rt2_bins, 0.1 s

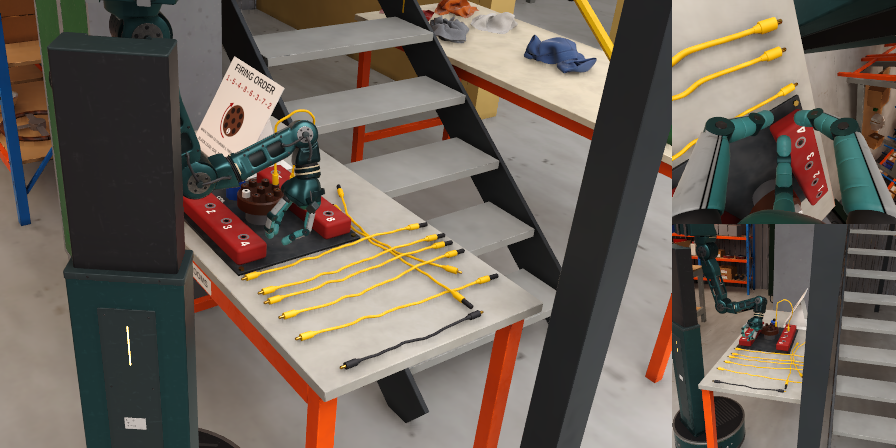R 168 -273 966, -20 46 -86, 29 87 39, 29, tips 0 -23 152, 20 11 152, -20 11 152. Base. Camera -1489 -390 1952, 87 -1 -50, 2 -100 6

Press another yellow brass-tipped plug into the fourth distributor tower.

0 123 132 124 128 130 124 205 128 128 128 128 128 128 128 128 128 128 128 128
